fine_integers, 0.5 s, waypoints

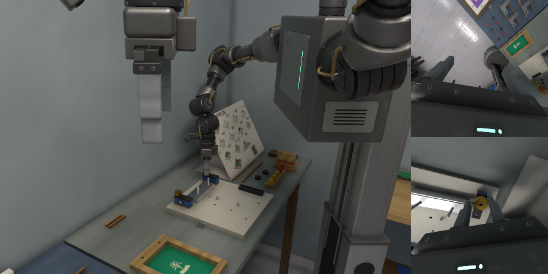R 338 -398 74, 0 0 -100, -8 -100 0, 39. L 427 477 586, 0 0 -100, 0 -100 0, 110. Base. Camera 381 856 703, -3 -93 -36, -100 2 2
33841,-39803,7412,31352,-1266,-36,3893,42749,47716,58649,31409,0,-5,11000,0,0,0

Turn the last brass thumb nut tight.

33934,-40106,7612,27411,15378,-51,3893,42750,47715,58659,31411,0,-2,11000,14,-1,1
